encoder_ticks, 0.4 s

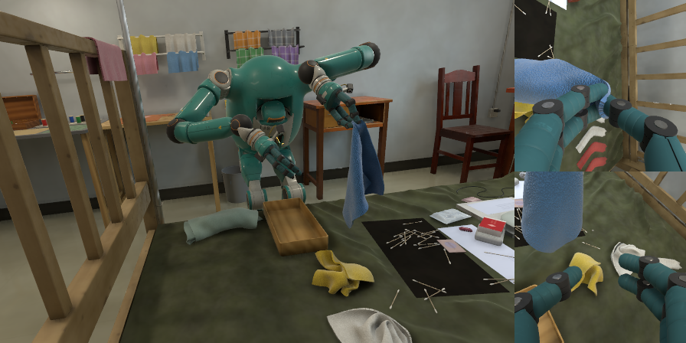R joints 71 53 -36 99 49 -43 81, 680 -95 315, 66 53 -53, 74 -57 35, 36, tips 0 -27 145, 12 26 146, -12 26 146. L joints 129 44 -88 90 47 -87 -100, 708 79 450, 76 27 -59, 64 -11 76, 0, tips 0 6 145, 12 -1 146, -12 -2 146. Torso joints 301. Base. Camera 1448 -365 597, -93 19 -32, 22 97 -6
2858,2653,1633,3180,2609,1562,2971,36,0,-27,145,12,26,146,-12,26,146,3514,2544,1043,3075,2582,1057,914,0,0,6,145,12,-1,146,-12,-2,146,301,0,0,2048

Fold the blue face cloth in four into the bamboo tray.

2703,2577,1722,3262,2416,1629,3137,37,0,-27,145,12,26,146,-12,27,146,3518,2522,1044,3039,2598,1027,921,0,0,-24,125,12,23,132,-12,21,132,301,0,0,2048
